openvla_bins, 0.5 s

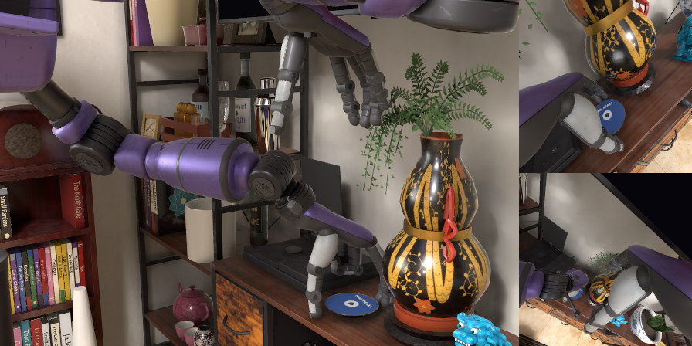R 119 -105 1180, 1 98 21, 84 -13 53, 168, tips 26 -18 216, 37 182 218, 7 183 219, -22 184 213, -49 181 180. L 202 287 1350, 8 99 9, -95 10 -29, 139, tips 26 1 218, 41 -165 219, 11 -165 219, -17 -70 115, -38 -68 105. Camera 594, -1 -98 -21

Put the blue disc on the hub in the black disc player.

128 128 128 128 128 128 255 128 128 128 128 128 128 128 128 128 128 128 128 128 128 128 129 126 128 128 128 128 178 128 119 128 128 140 127 128 138 128 128 128 128 128 128 128
